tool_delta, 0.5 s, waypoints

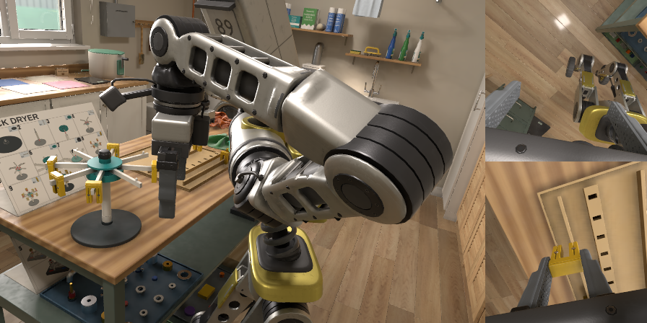R -123 445 1300, 0 100 0, -85 0 52, 35. L -75 244 469, 0 100 0, -4 0 100, 110. Base. Camera 631, 4 37 93, 99 -11 0

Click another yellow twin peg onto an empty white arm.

R694483437500500506465 L500500500 B500500500
